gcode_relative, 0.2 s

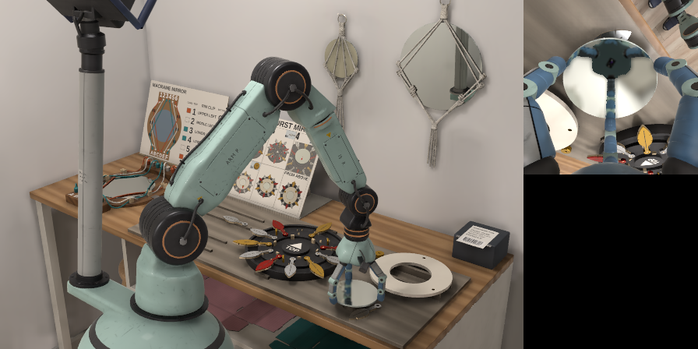R 371 -198 55, 0 0 -100, -25 97 0, 115, tips 0 -67 147, 57 32 147, -57 32 146. Base. Camera -857 -932 950, 71 59 -38, 64 -77 -2

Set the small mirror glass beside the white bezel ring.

G91 G1 X10.8 Y1.1 Z21.9 A0.0 B0.0 C-0.3 S100.3
